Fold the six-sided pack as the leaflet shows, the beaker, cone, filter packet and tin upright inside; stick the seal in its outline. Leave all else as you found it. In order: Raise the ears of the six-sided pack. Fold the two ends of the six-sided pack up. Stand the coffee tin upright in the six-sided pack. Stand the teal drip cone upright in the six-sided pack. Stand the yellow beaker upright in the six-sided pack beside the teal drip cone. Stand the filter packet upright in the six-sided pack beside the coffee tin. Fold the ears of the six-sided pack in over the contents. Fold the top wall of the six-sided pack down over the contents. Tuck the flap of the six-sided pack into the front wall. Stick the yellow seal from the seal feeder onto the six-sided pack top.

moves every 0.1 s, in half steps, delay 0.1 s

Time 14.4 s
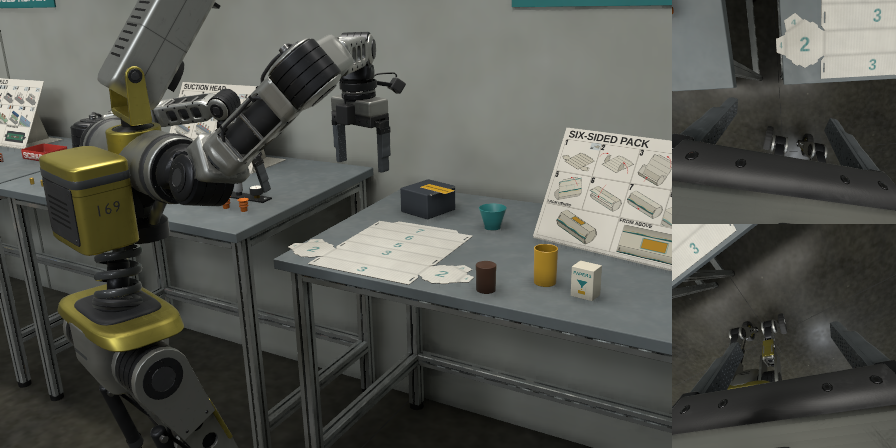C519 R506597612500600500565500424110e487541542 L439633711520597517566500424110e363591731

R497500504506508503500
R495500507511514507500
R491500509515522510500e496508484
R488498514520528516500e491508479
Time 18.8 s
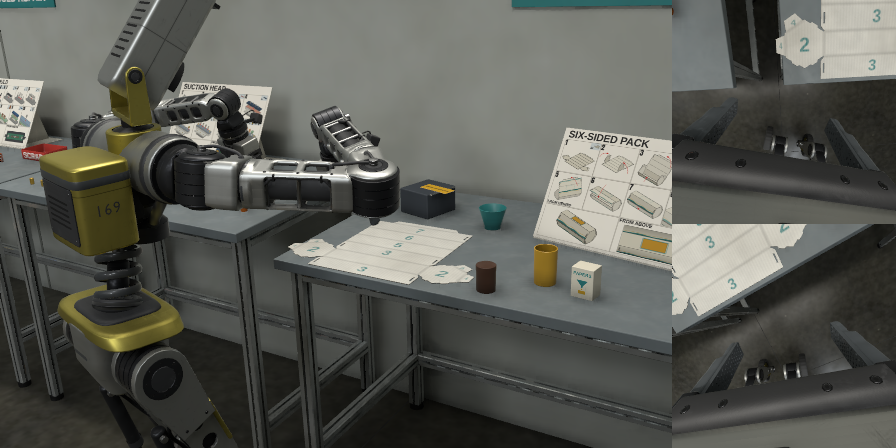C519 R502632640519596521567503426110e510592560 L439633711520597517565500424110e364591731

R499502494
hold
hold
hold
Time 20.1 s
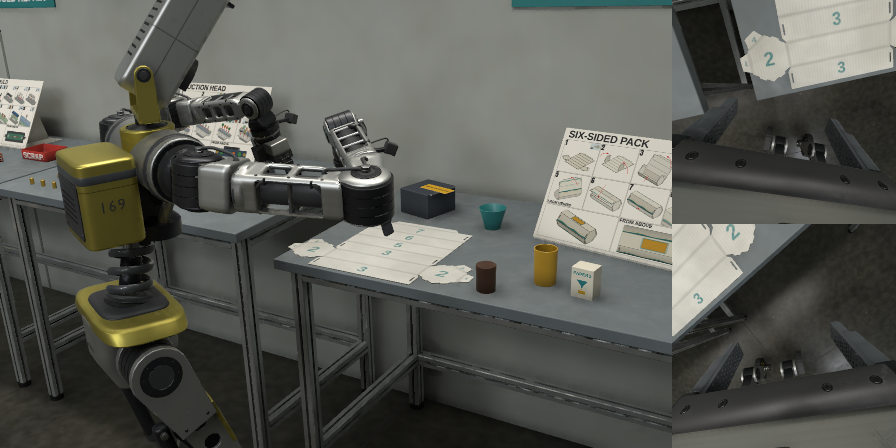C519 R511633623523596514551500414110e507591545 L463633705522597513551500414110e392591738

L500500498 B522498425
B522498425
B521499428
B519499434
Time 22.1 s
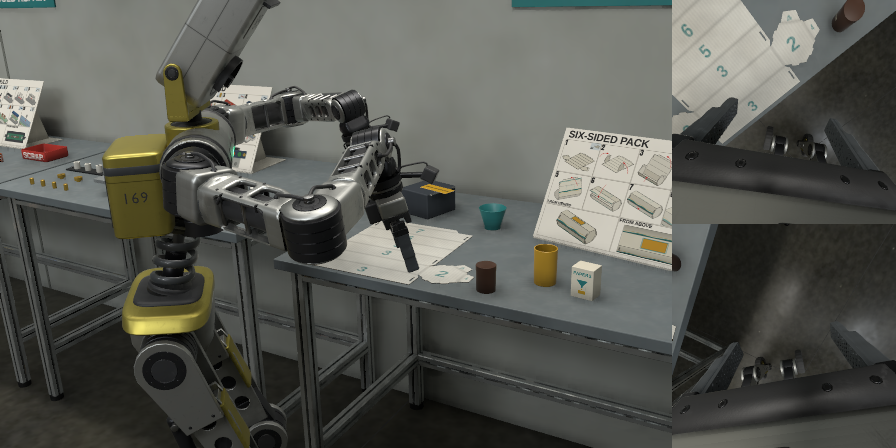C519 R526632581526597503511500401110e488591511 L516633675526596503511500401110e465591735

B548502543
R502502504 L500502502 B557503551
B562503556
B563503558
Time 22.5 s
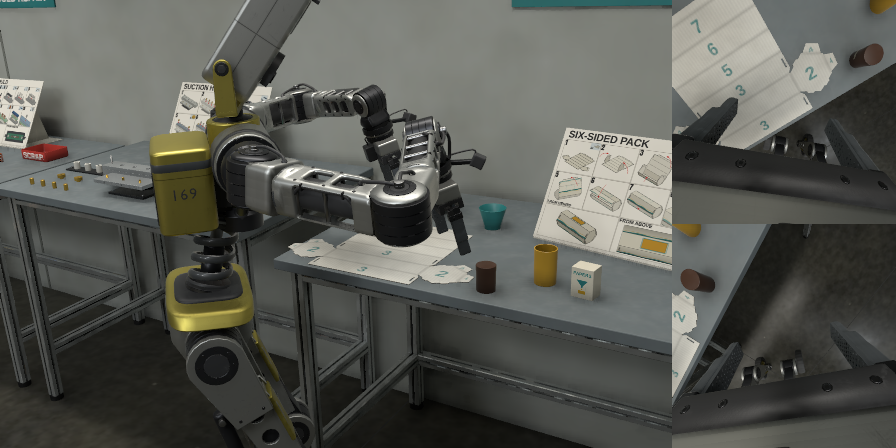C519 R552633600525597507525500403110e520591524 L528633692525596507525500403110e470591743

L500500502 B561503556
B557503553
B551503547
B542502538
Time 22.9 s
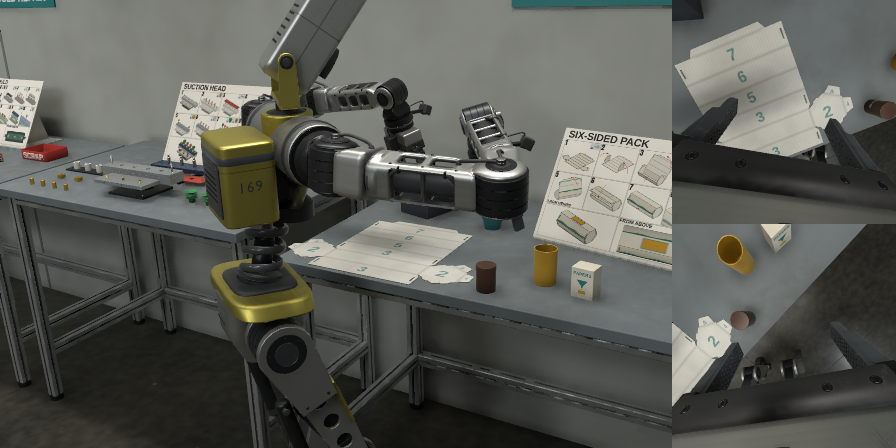C519 R579633628523597510540500408110e560591548 L540633715524597511540500408110e473591755

R498498498 B530501527
L498498496 B516500515
R497498494 L499498496
hold
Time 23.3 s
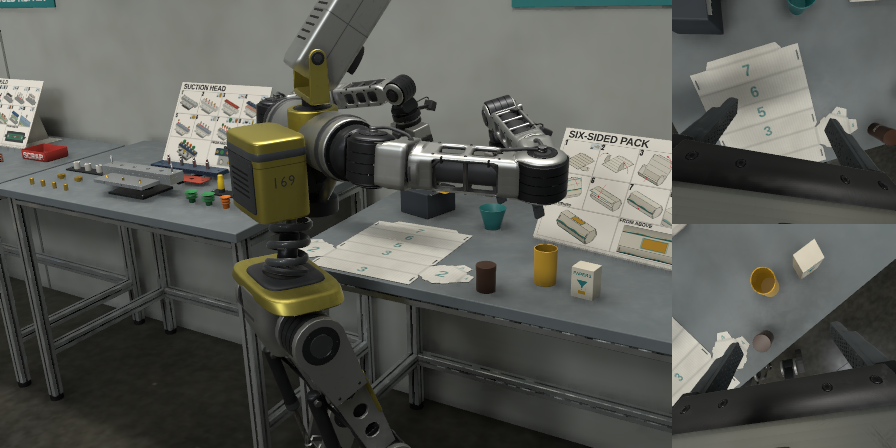C519 R589633641522597512547500411110e580591563 L544633725523597512547500411110e475591762

hold
R500500502 L500500500
hold
hold
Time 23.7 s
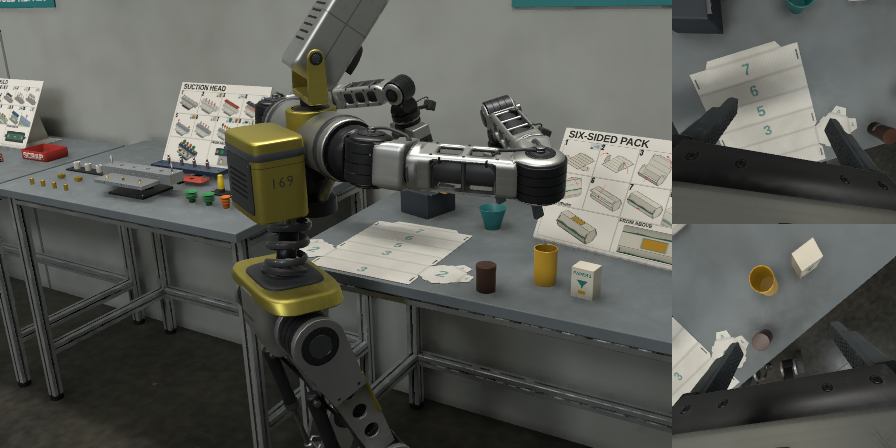C519 R588633640523597512546500411110e579591562 L544633724523597512546500411110e475591761

hold
B499500503
B495500512
B490500527
B484499542
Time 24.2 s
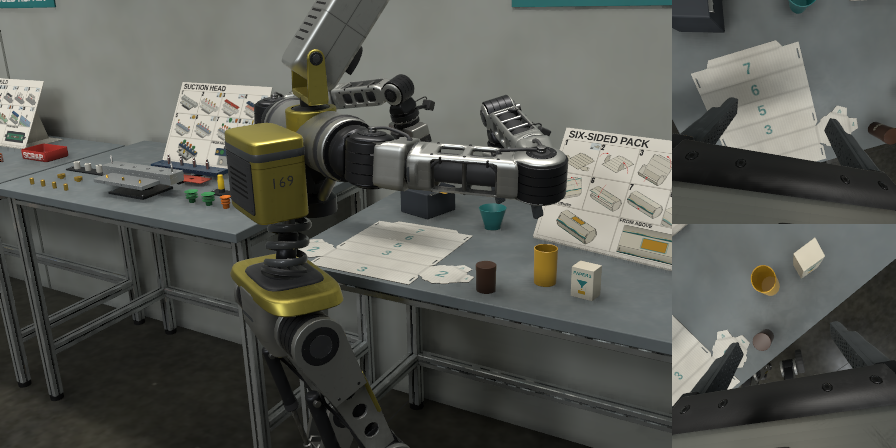C519 R587633641522597513548500412110e579591563 L542633725523597513548500412110e473591761

R498500502 L496500502 B479499554
B476499563
B474499569
B472498572
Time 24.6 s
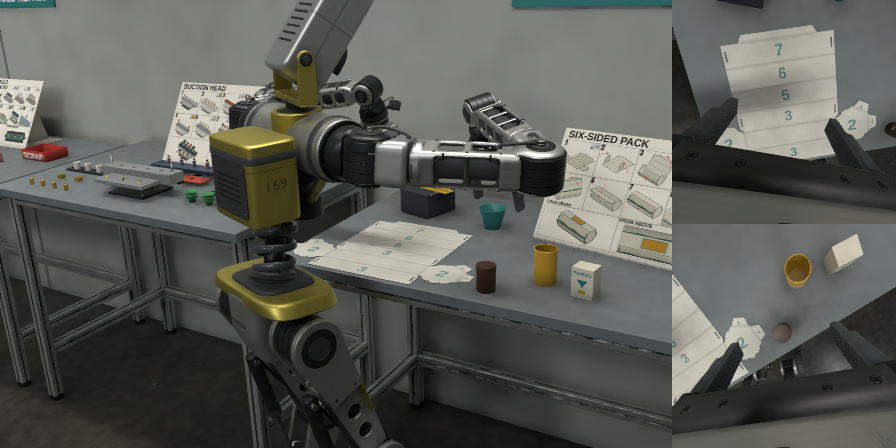C519 R578633654520597516560500420110e582592576 L520633730521597516560500420110e446591755

R500498500 B472498572
B474498569
R500500500 L500500500 B477498561
B481499551
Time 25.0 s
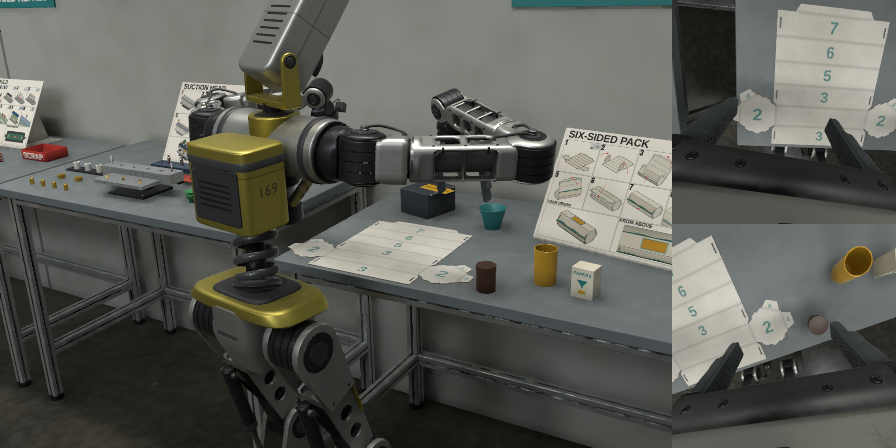C519 R561633670517597520576500435110e582591594 L488633731517596520576500435110e411591740

B486500539
L502500500 B491500525
B496500511
R504500498 L504500499
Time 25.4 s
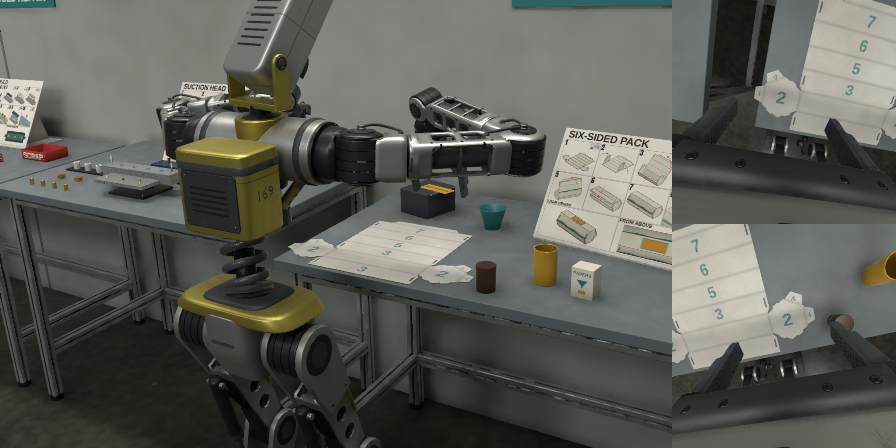C519 R550633677514597522583500445110e580591605 L471633729515596522583500445110e392591728

hold
R500500500
hold
hold
hold
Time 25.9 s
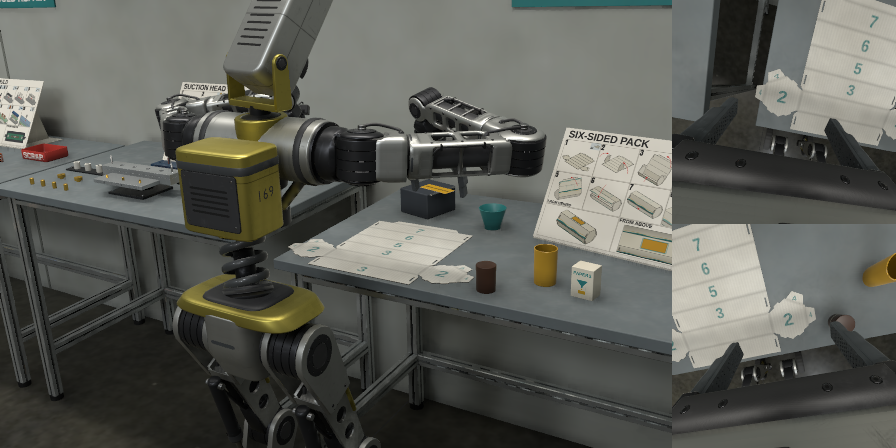C519 R550633677514597522584500445110e580591604 L471633729514597522584500445110e392591728

R506524501499516504500 L499524504496484501500
R512546500497530506500 L497546508492470501500
R514556500495536509500 L498556512490464501500
R514556500495536509500 L498556512490462499500
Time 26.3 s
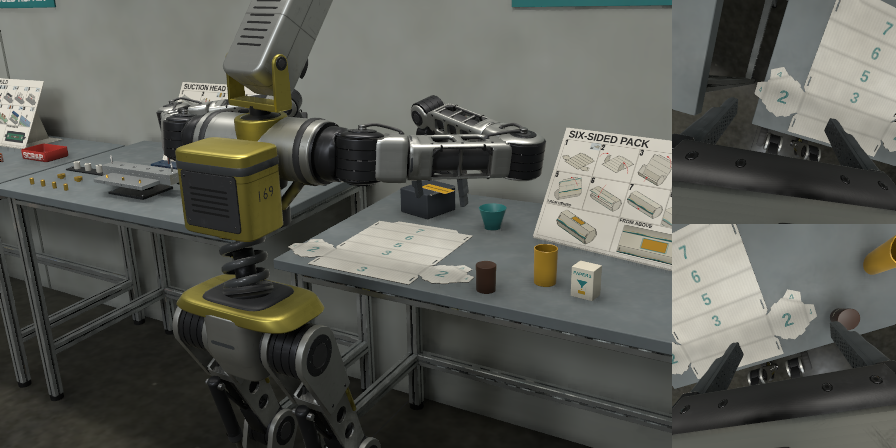C519 R552639677513597518575502434110e580594605 L470639730511597520591499458110e393593728

R514556500495536509500 L497556510490462499500
R514554502497538508500 L499554510490464499500
R514554502497538508500 L499554510492464501500
R512556500495536509500 L497554510492464501500
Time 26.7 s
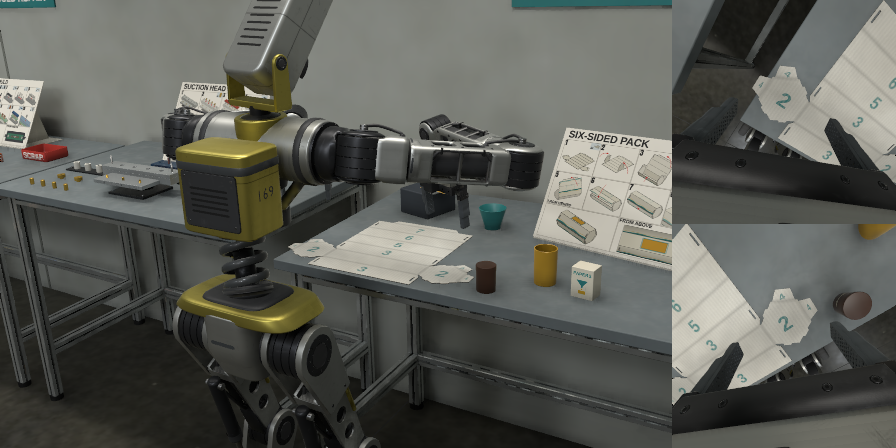C519 R555651677511599511553504415110e579599605 L470651732506599515599497485110e394599728

R512556500495536509500 L497556508490464499500
R510556501495536509500 L499556508490462499500
R508556501497536508500e495518507 L499554508490462501500e510518499
R508556501497536506500 L499554506490464501500
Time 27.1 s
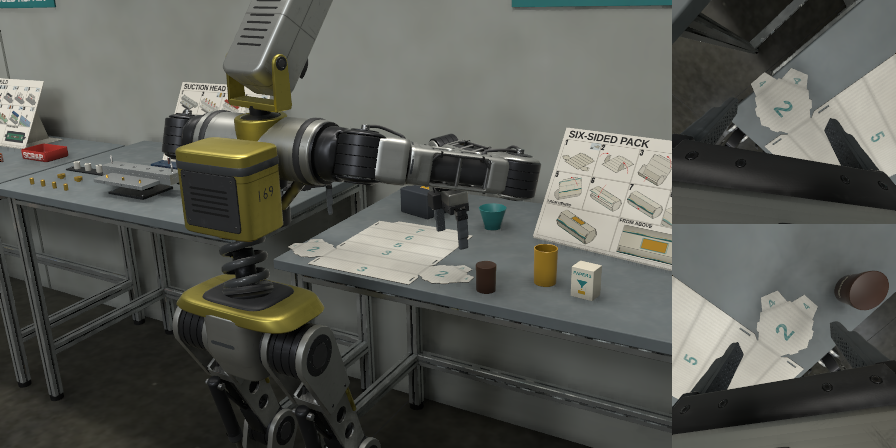C519 R557663677507600505528503404110e578604606 L470663734502600509599497513110e396604727

R506556499495536509500 L500556502492464499500
R502556500495534509500 L500556500492466499500
R500556500497528506500 L498556500492472501500
R498554500499522504500 L500554500494478501500
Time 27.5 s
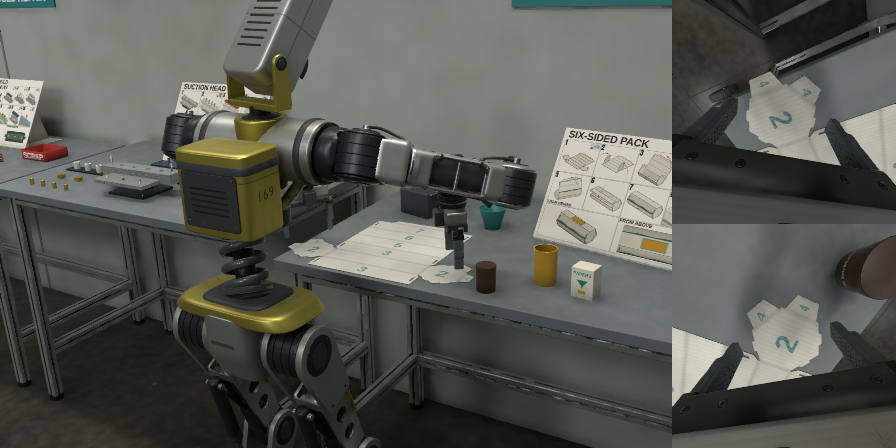C519 R558676677501600500502500400110e577609608 L469676735500600502592499539110e398609726

R500544500 L500546498
R500532500 L500532500500496500500
R500518500500500500500 L500516500
hold
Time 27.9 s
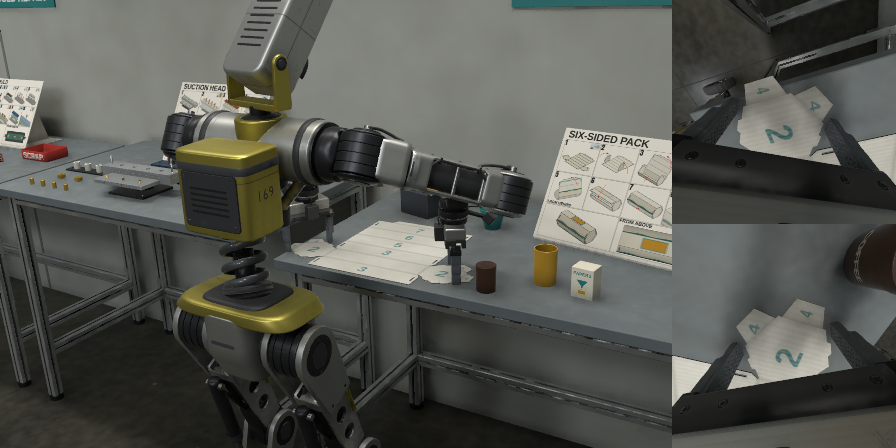C519 R558684677500600500495500400110e575614609 L469684735500600500589500546110e400614725

L500504500
hold
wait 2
R500502500500500500486 L500502500500500500486
hold
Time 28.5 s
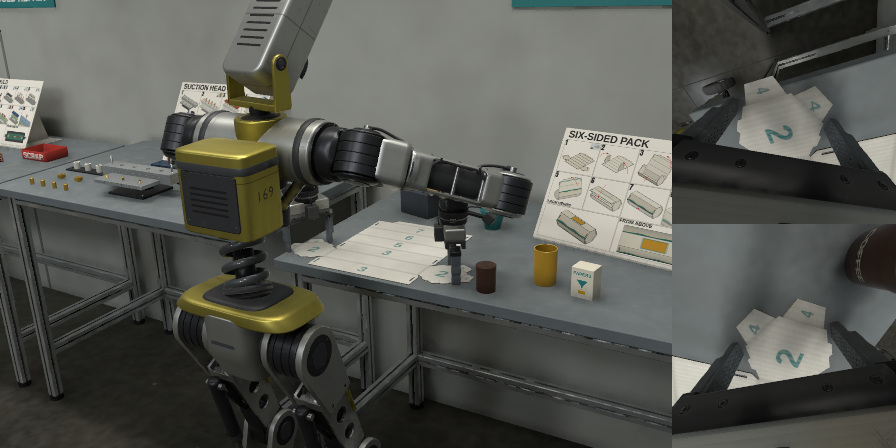C519 R558684677500600500495500400110e575614609 L469684735500600500589500546110e400614725

hold
R502502498
hold
R500500498498500498496 L500500500500500502496
R500496498495500495500 L502496500503500506500
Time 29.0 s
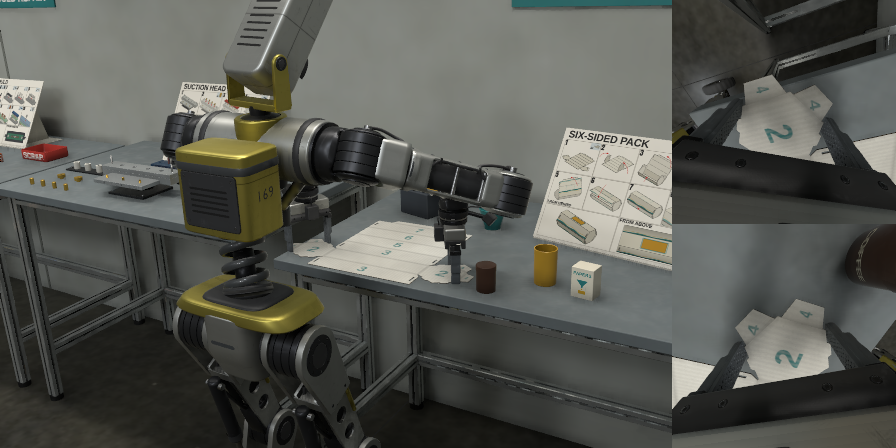C519 R558684677500600500495500400099e575614609 L469684735500600500589500546099e399614725

R500488500490500483500 L502488500510500517500
R498480500485500476500 L502480500516500526500
R496478502482500472500 L504478499518500528500e554486511
R497478504482500472500e487488552 L504478498518500528500
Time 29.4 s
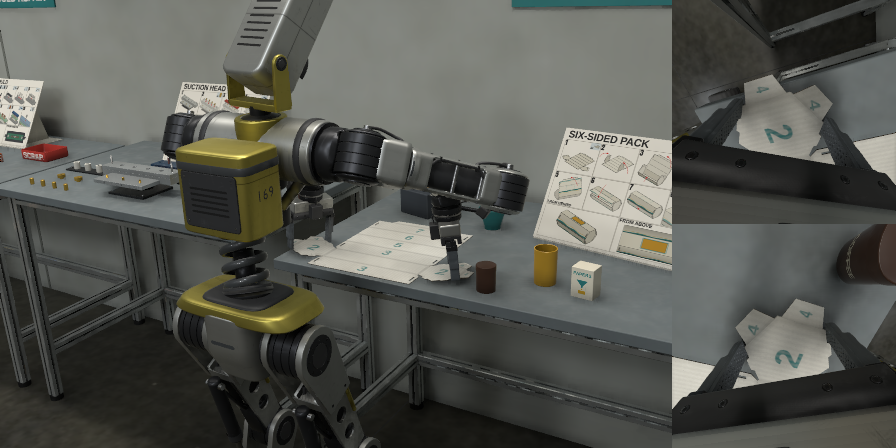C519 R558682677511599493494493400099e574613614 L470682734488599507589507546099e405613726

R495478505482500472500 L505478495518500528500
R495478505482500472500 L507478495518500528500
R493480505483500474500 L507480495518502528500
R491482505483500476514e477488553 L509482495515502524514e558490497
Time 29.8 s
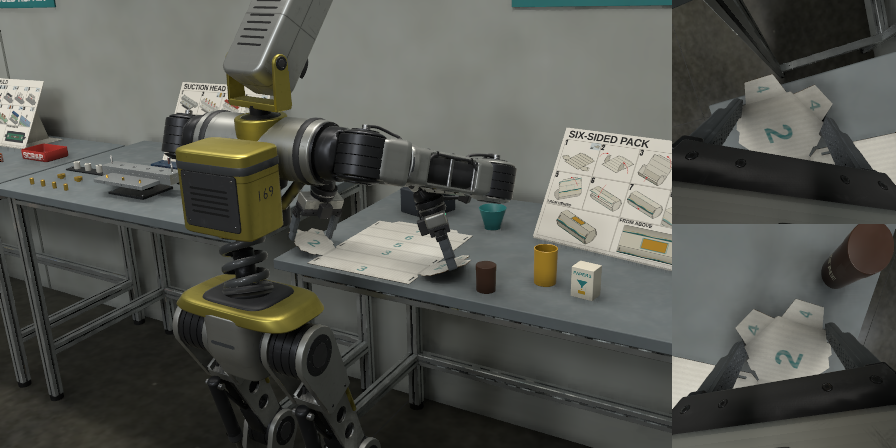C519 R557677678532592479491481402099e570611626 L470677734467592521585520548099e418611727

R495488505490500485500e485486536 L505488495510500515500e536488499
R498494502497500494500
L500500500
R498500498500496502500 L500500500498504498500
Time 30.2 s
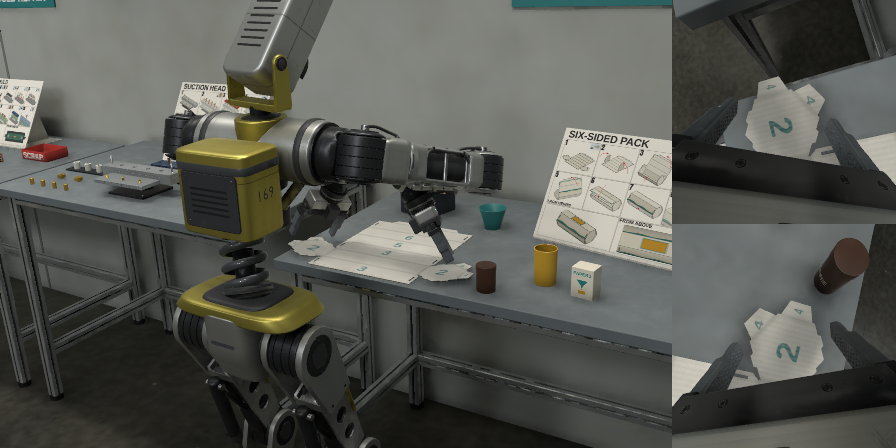C519 R556674679543586472488474404110e567610633 L471674733456585528583526550110e426609727

R500498498501484510500 L498498500491516495500
R501494496502472516500 L496494499487528492500
R501494496503468520500 L496494499485532490500
R499498496503466520500 L496496499483534490500
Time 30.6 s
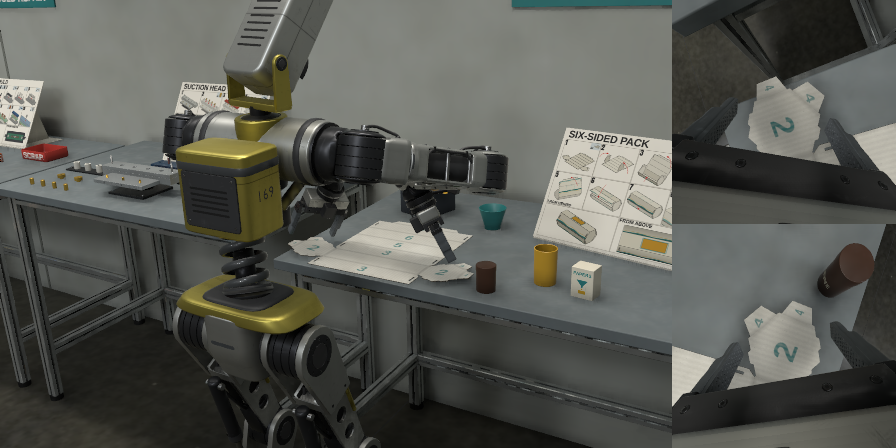C519 R556674678541588477500475403110e569608630 L471674733462588528589525539110e422608728

R499498496503466520500 L496500499483534490500
R501500494503466520500 L494500499482534488500
R501502494503466520500 L494500499482534488500
R501502496503466520500 L496502499483534490500
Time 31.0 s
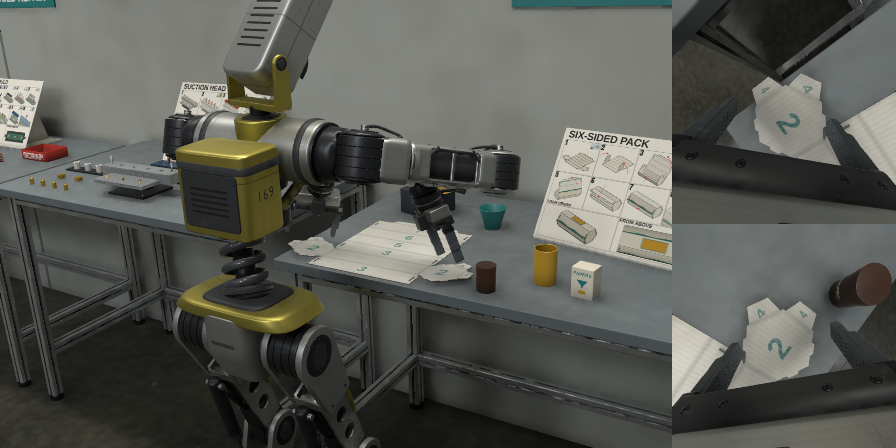C519 R556673677532594488529479406110e573607622 L470673733476594524597521512110e413606729

R501502496503466520500 L496504499483534490500
R501504494503466520500e512488466 L494506499485534490500e464488499
R499506494503466520500 L494506499485534490500
R499508496503466520500 L496508499483534490500
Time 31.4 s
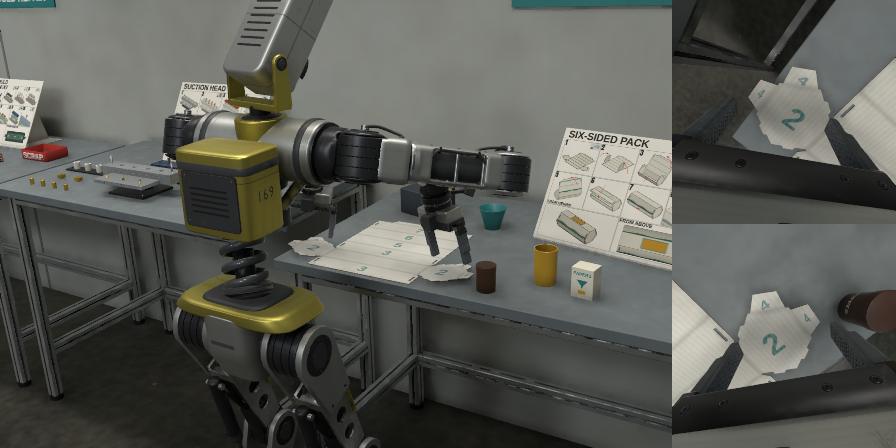C519 R556674676519598497554487417110e576605614 L469674732489598516598514484110e405605728

R501518496503466520500 L496518499483534490500
R501526496503466520500 L496526499483534490500
R501534494503466520500 L494534499483534490500
R499536496502468518500 L496536499485530490500
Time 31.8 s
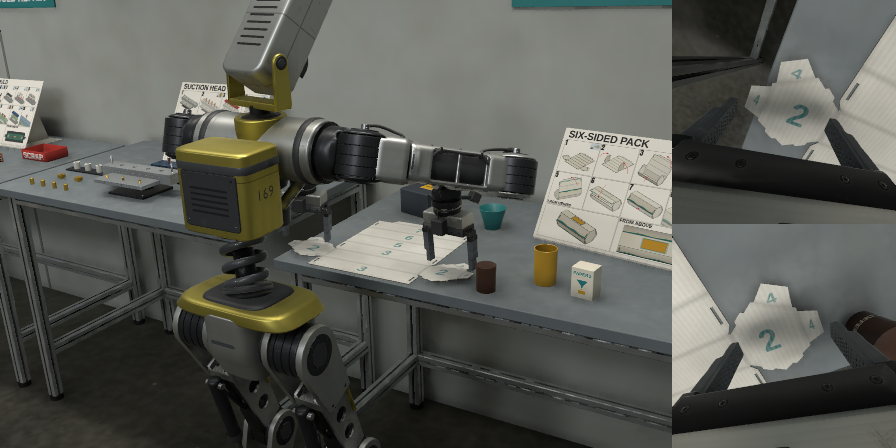C519 R556677675504600502575498434110e578605608 L468678732499600505591503459110e399605727

R496526499501480510500 L501526496491518493500
R491510505 L509510493496508497500
R489490506 L511490493
R491474505 L509472495
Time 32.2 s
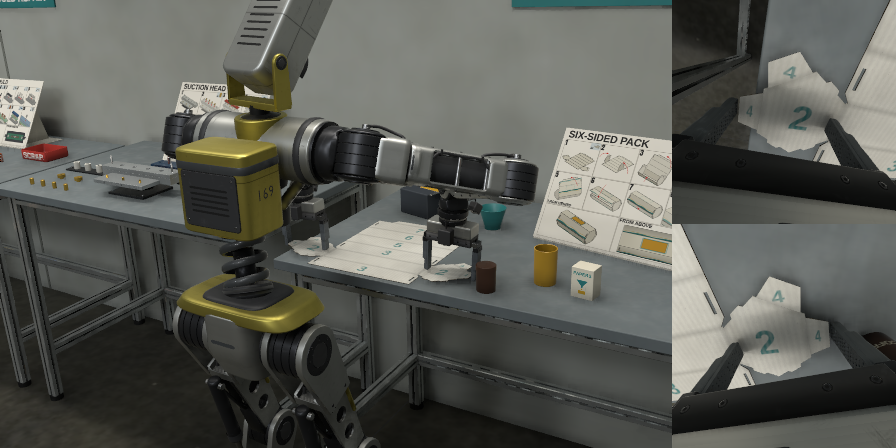C519 R555683675496600503584505446110e577607607 L468683731505600497584495445110e397607726

R487454508 L513454492
R479442513 L521442487502500500500
R470434520506500499500e504474514 L530434480505500495500
R461434525512500496500 L539432473509500491500e515476508
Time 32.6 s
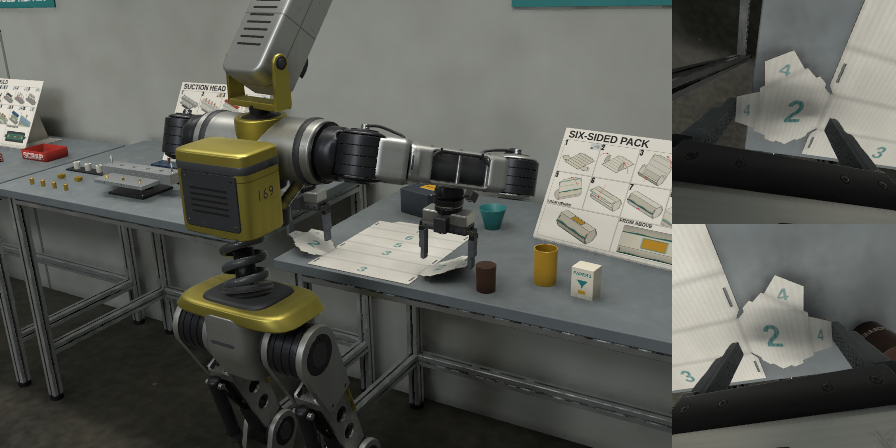C519 R553674676497600503584504445110e578604608 L470674730504600498584496445110e398604727

R450436531519500489500 L548436468517500488500e521474509
R450446531524500485485 L550446467524500485485
R469478524528500482500 L534480481528500482500
R490512515528500480475 L516514496530498482475
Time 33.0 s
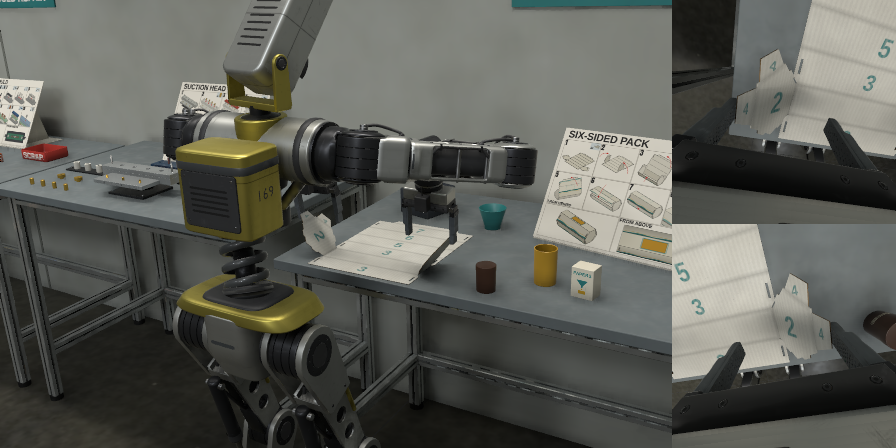C519 R544661682504599515584505446095e578600612 L480661724512599510583496445095e402600729

R497538508527502478500 L508538503530498484500
R497548508527502478475 L510546501530498484475
R497550508527500478500 L510548499530498484500
R497544508527500478485 L508546499532500484485
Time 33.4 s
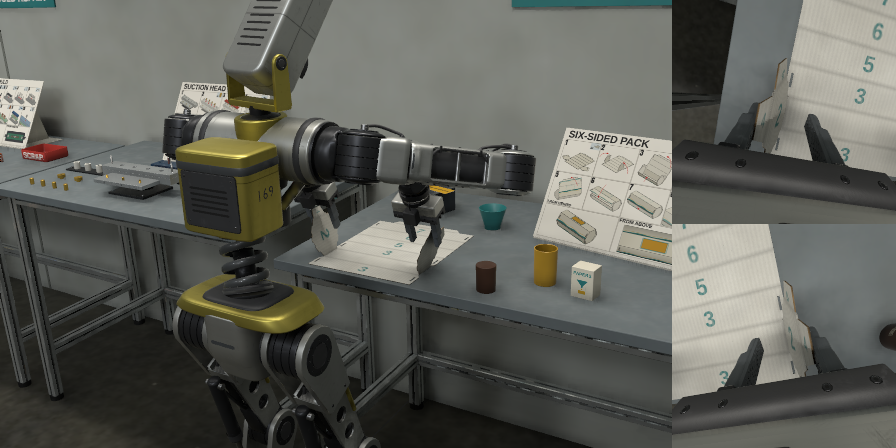C519 R542667685520592535584502446045e577605611 L483667723523592532584498445045e402605728

R497530508529502478500 L506532503532500482500
R501518506528502480500 L506518503530500484500e503528492
R501508504517500488500 L504508501519500489500
hold
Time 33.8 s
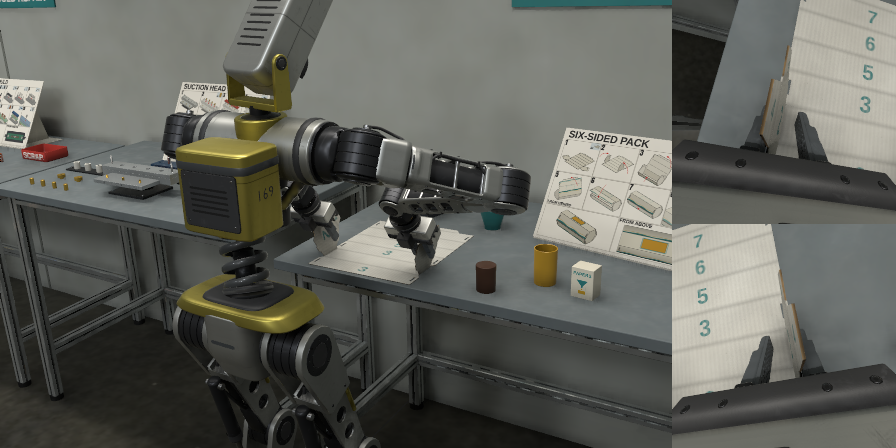C519 R542674686533579552584500445030e575613610 L484674724534579551584500445030e403613726

hold
R500500500500500500500
R500500500500500500470 L500500502500498500470
hold
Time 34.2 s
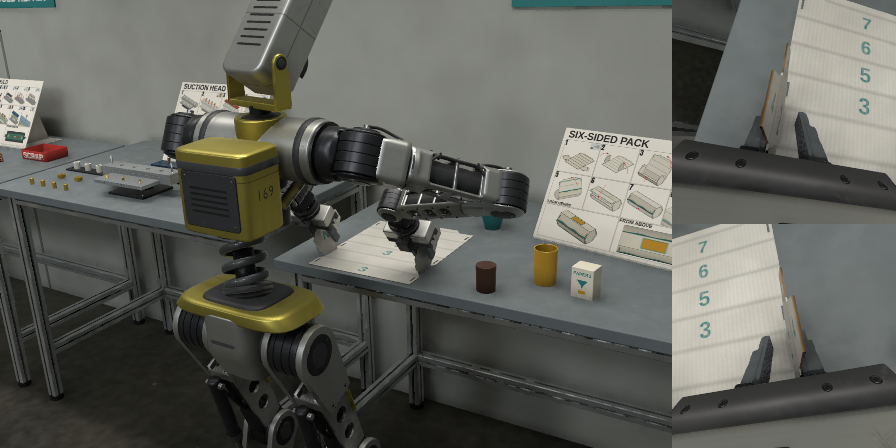C519 R542674686535577554584500446030e575614610 L484674724535577554584500445030e403613726

L500500500
hold
hold
hold
R497496494513500492500 L495496495513500492500
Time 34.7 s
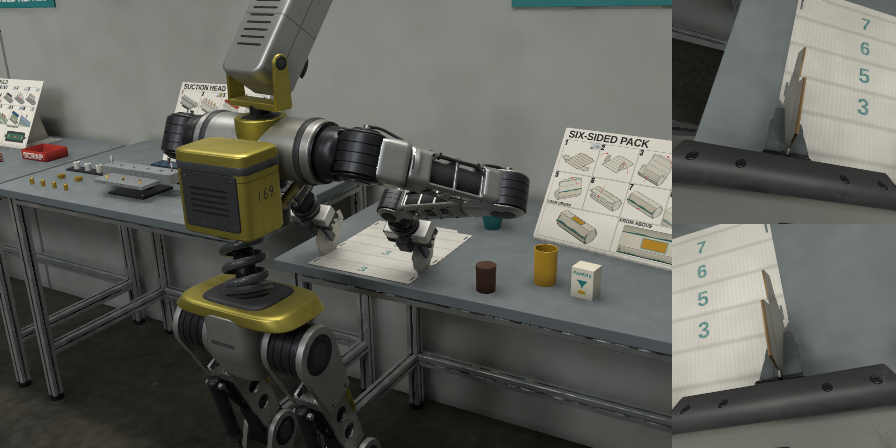C519 R542674686535577554584500446001e575614610 L484674724535577554584500446002e403614726

R495490491526500483500e496518488 L493490489526500484500
R492490487532500480500e493524489 L490490485532500480500
R494490487534500480500e490528487 L490490487532500480500
R494492487534500480500 L490492485532500480500
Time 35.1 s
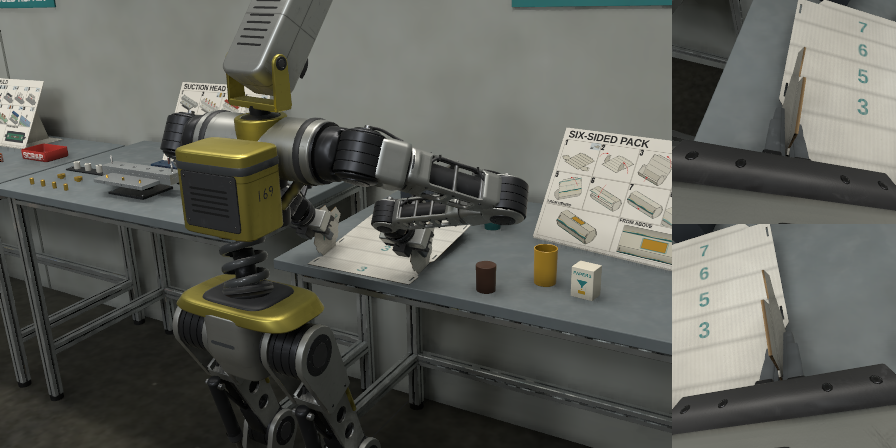C519 R541673685542564565584500446001e574617608 L483673722542564565584500446002e402618724

R492492487531500478500 L492494485532500480500e506532485
R492494487531500478500 L492496485532500480500e510530485
R492496487532500480500 L490496485532500480500
R492496485534500480500 L490498485532500480500
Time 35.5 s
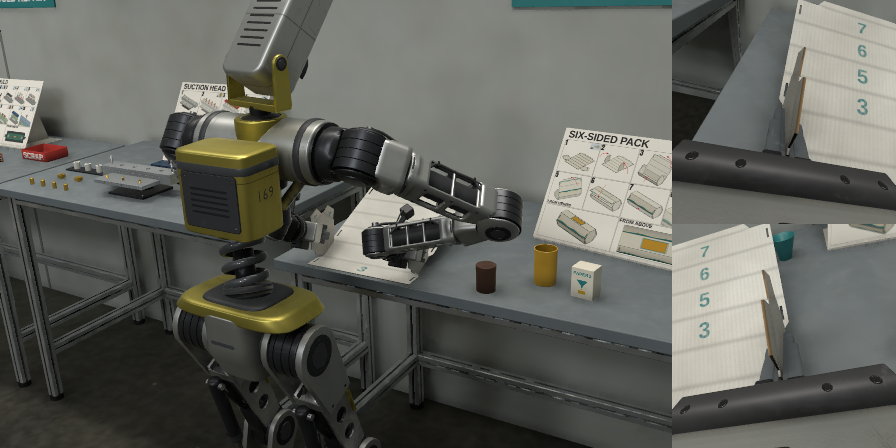C519 R539671682550540577584500446001e571624606 L481671719550540577584500446002e402624721

R490498483532500480500 L490500483532500482500
R490500485532500480500e477534507 L490502485532500482500e493546465
R490502485532500480500e474536499 L490504485532500480500e480552456
R490502485534500480500e467544482 L490504485532500480500e480552452
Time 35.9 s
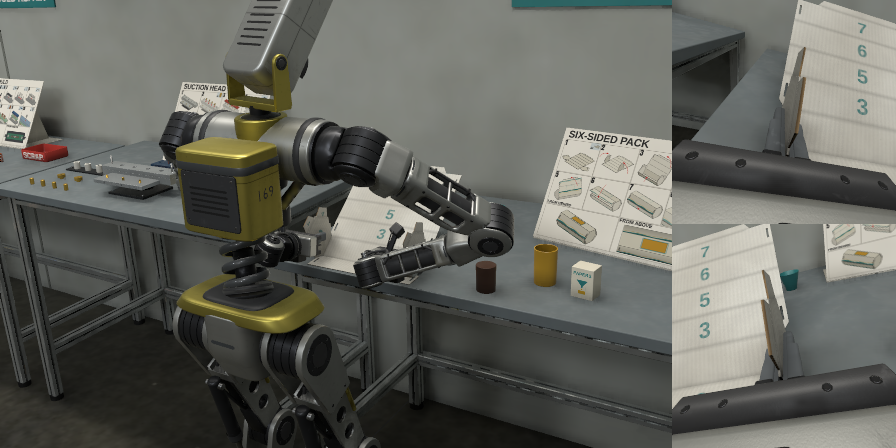C519 R537670678553513584584500446002e566631606 L479670716554513583584500446002e403632715

R490504485532500480500e464548472 L490506485532500482500e484546454
R490502485532500480500e462544471 L490504485532500482500e488542453
R492500487530500480500e464538474 L490502485530500482500e490538455
R495500493519500488500e478524485 L495502491519500489500e494524471
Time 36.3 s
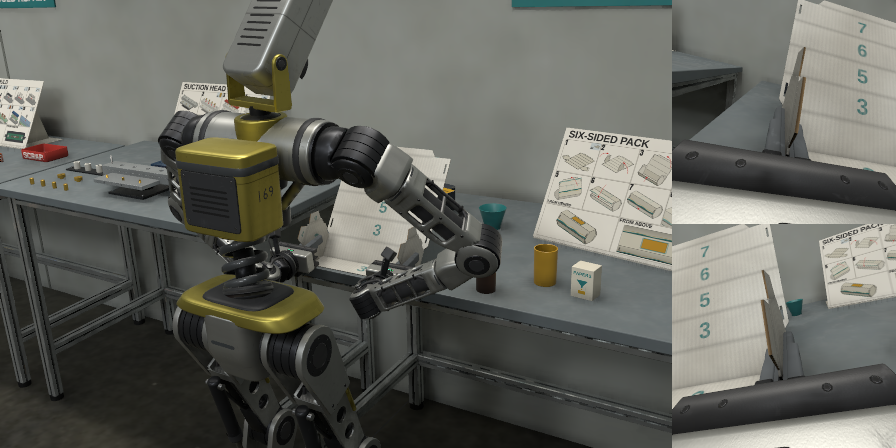C519 R535670675553485583584500446002e559640601 L477670712554484583584500446002e399642706

R500502498504500498500e493508491 L500504498504500498500e499508490
R505502507487502508500e506496485 L505506505487498510500
R508504513474502516500 L508506513474500517500
R510502515468500520500 L510504515468500520500
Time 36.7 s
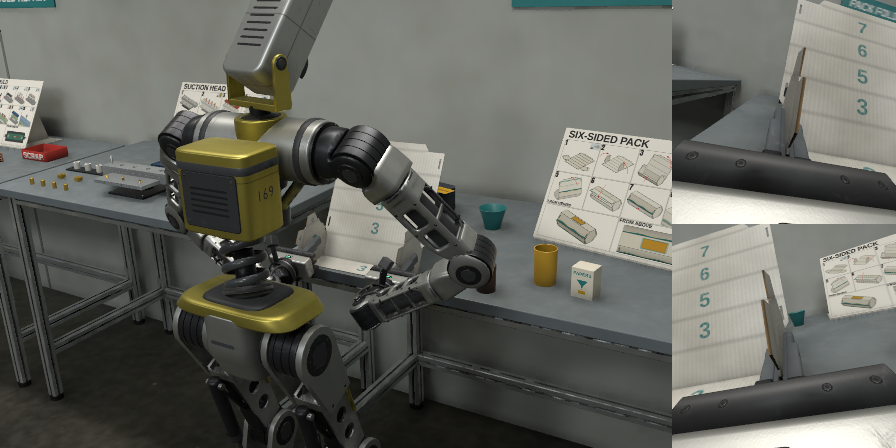C519 R534670675553479582584500446002e557643597 L477670712553479582584500446002e397644703

R510498515468500520500 L510502515468500520500
R510498515468500520500 L510500517468500520500
R510500517468500520500 L510502517469500522500e491474521
R510502517468500520500 L510504517468500520500e497474523
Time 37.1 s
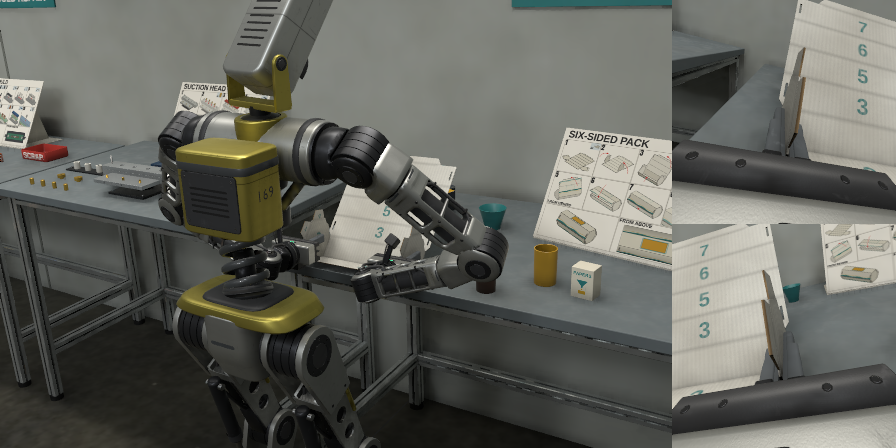C519 R536670678554507584584500446002e562638595 L479670715554507584584500446002e393640706

R510502515470500520500 L508504517468500520500e499474522
R510504515470500520500 L508506515468500520500
R510504515470502520500 L508506515468500520500
R510506515468502520500e517476520 L508508515468500520500
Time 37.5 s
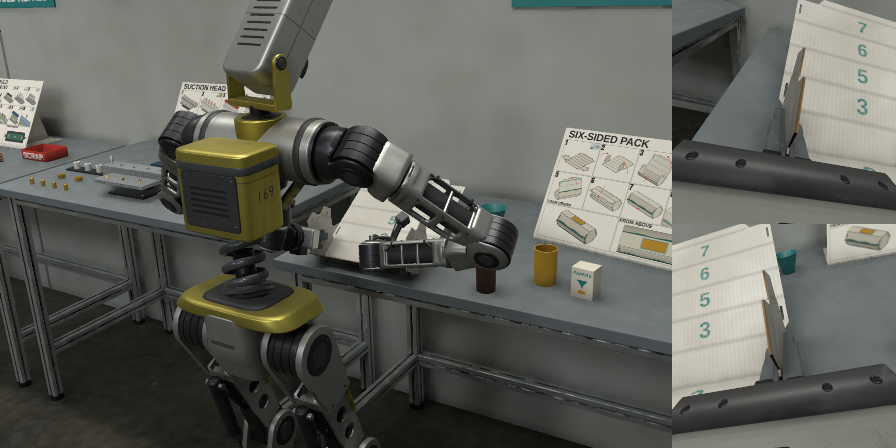C519 R538671681550535579584500446002e566632595 L481671718551535579584500446002e393634711

R510508513468502520500e517472524 L510510515468500520500
R510510513468500520500 L508510513468500520500
R510510513468500520500 L508512513468500520500
R507512511468502520500 L508514513469500522500
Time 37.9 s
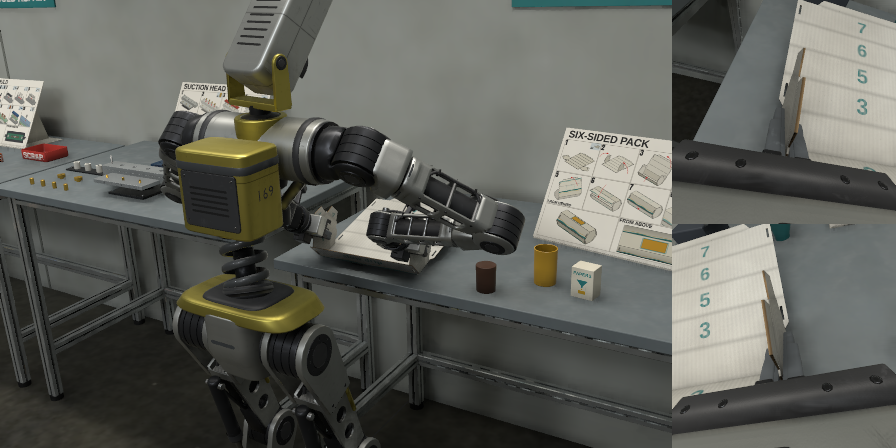C519 R540672684543559568584500446002e570627600 L483672721544559568584500446002e394630715

R507512509470502518500 L507512511470500520500
R505508505483502510500 L503508506481500512500
L500504502
hold
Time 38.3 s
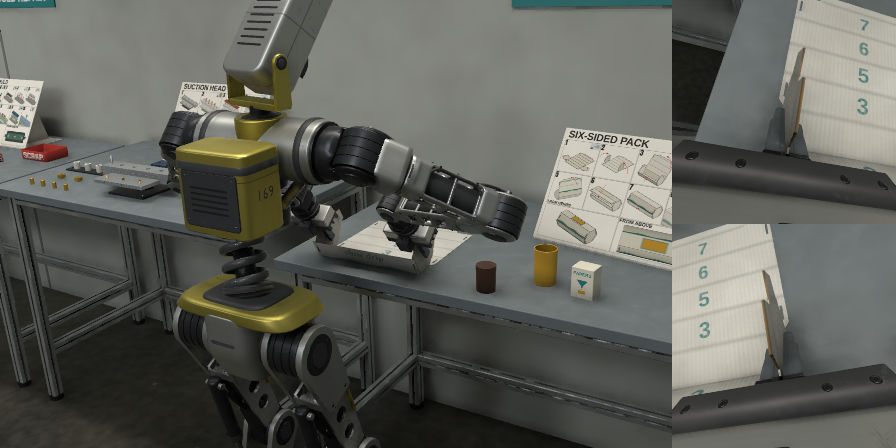C519 R542674686535577554584500446002e571623604 L484674723535576554584500446002e397626718

hold
R505498505487500508500 L502500504485500510500
R507496509474500516500 L505498509474500517500e521476520
R507496511470500518500 L508498513468500520500
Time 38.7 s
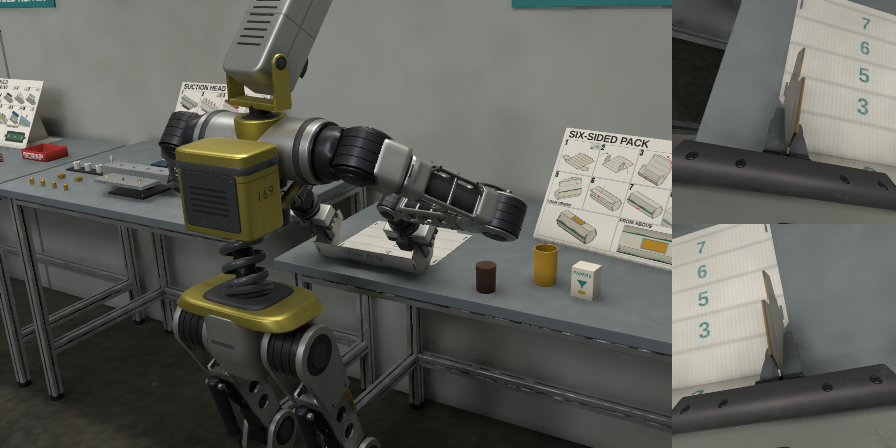C519 R542674687533579551584500446002e572622605 L484674724533579552584500446002e398626719

R507498511468502518500 L506498513468500520500
R508498513468500518500e501478540 L506500511468500520500
R510498513468500518500 L507500511468500520500
R509500511468502518500 L508502513469500522500
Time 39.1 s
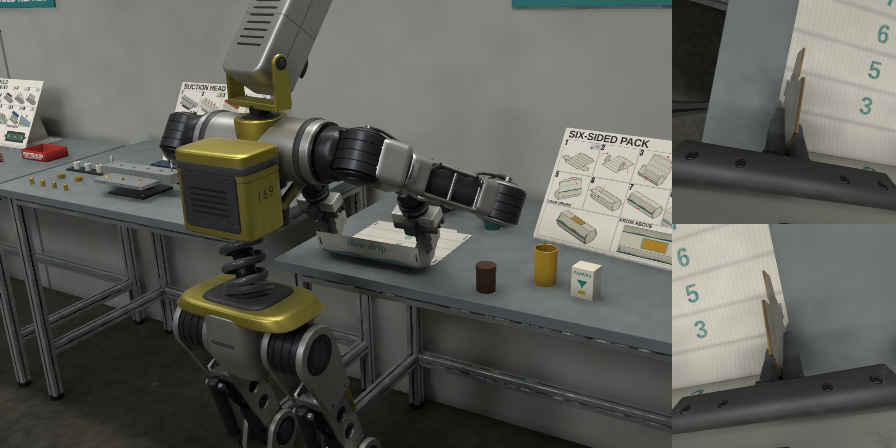C519 R543673689520593532584500446002e572618612 L486673726521593532584500446002e404621723

R507500511468502518500 L508502513469500522500
R508502513470502518500 L506504513468500520500
R510504513470500518500 L506506513468500520500
R510506513468500518500 L508508513468500520500
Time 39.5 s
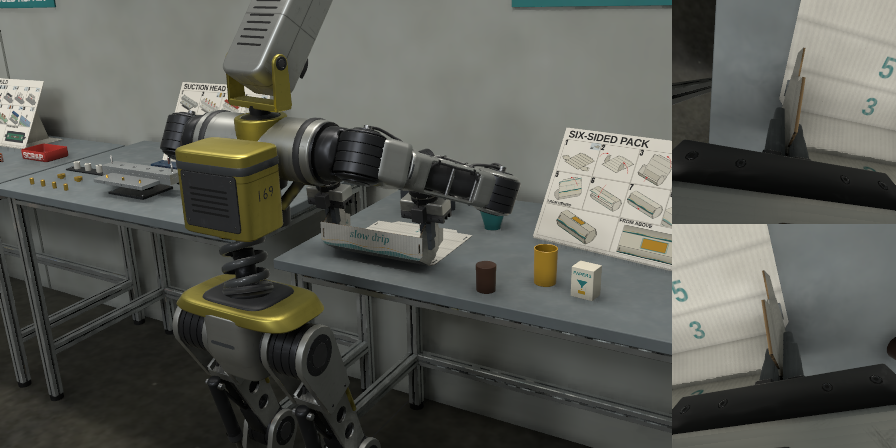C519 R545672692506599509584500446002e571616621 L488672729506599509584500446002e412619724

R510506513468500518500 L507508511468500520500
R508506513470502518500 L506508511468500520500
R507508511470502518500 L506510511468500520500
R508506513470500518500 L507508511468500520500
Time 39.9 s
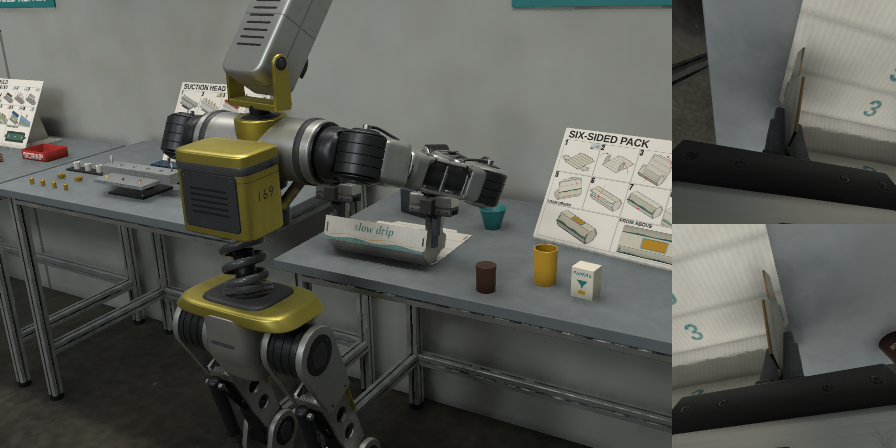C519 R547673694491599486584500446002e566615631 L489673731492599486584499446002e423617724

R507504511472500516500 L507506511470502520500
R505502507483500508500 L503504506481502512500
R502502504498500500500 L500504500496500502500
R498504496513500490500 L496506497513500492500
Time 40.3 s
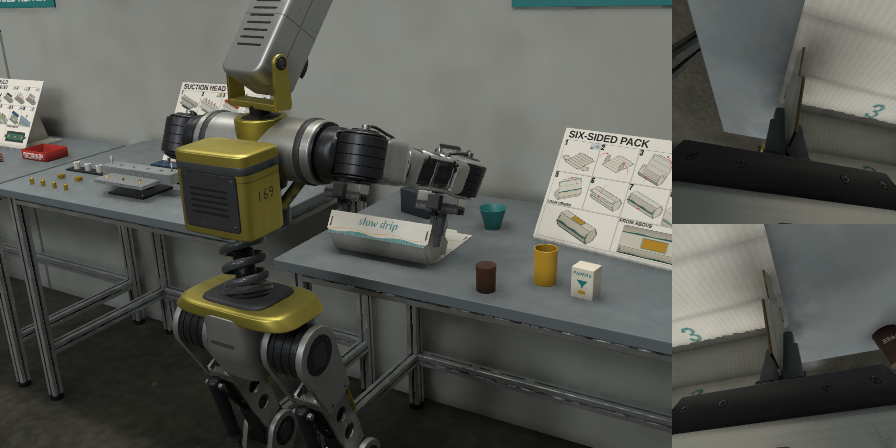C519 R548673696479592467584500446002e558613643 L491673733480592467584499446002e436615722

R495502493524502483500 L493504493524500487500e441504514
R494500489530502480500e545500440 L493500489530500482500
R494498489532500480500 L493498489530500482500
R494498487532500480500 L493498489530500480500
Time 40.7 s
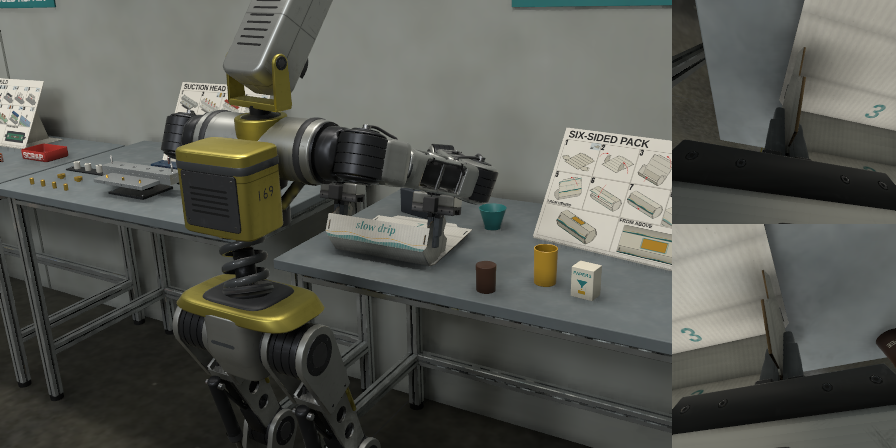C519 R547673695489598481584499446002e564614634 L490673732489598482584500446002e426616724

R494498489532500480500 L491500489530500480500
R493500489532500480500 L491500489530500482500
R492500487530500480500 L490502487530500482500
R492502487532500480500 L490502487530500482500
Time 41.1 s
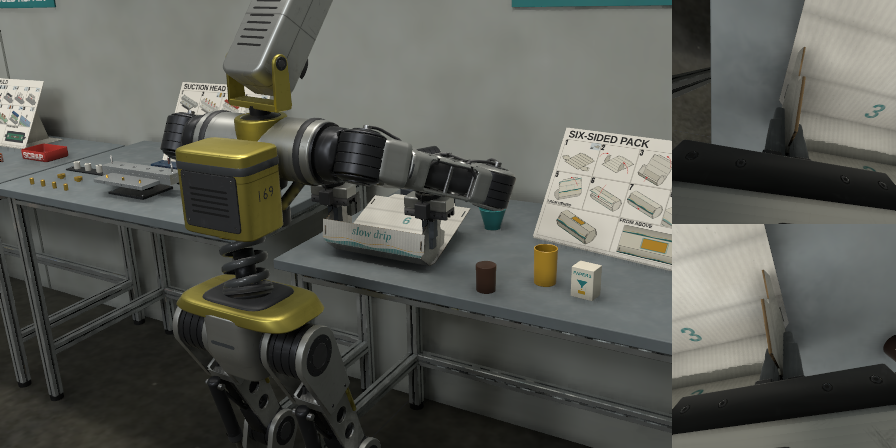C519 R546673692504600505584500446002e570615623 L488673729504600505584500446002e414618725

R494502487530500480500 L491504489530500482500
R494504489530500480500 L493504489528500482500
R494504489530500482500 L493506489528500482500
R494506487532500482500 L493506489530500482500e473510491
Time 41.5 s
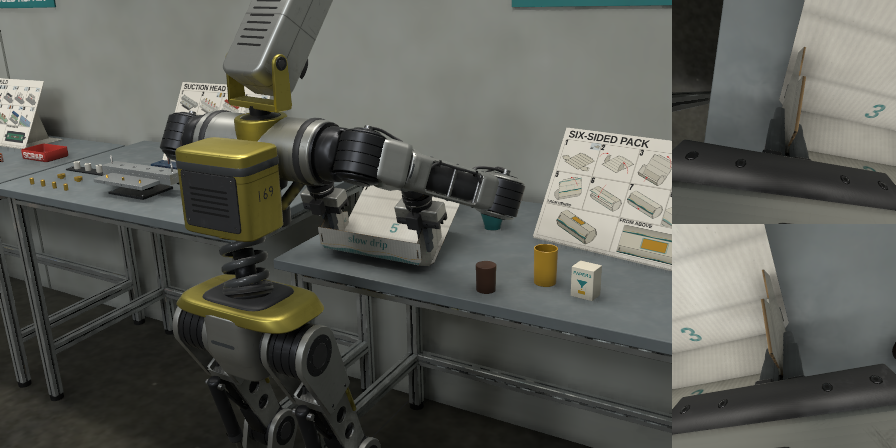C519 R544673690518594527584499446002e573617614 L486673727518594528584500446002e405620723

R492506487530500480500 L491508489530500482500
R493508489530500480500 L491508489528500482500
R495508491528500482500e495516476 L493508489526500484500
R497506494517500490500 L495506493517500492500
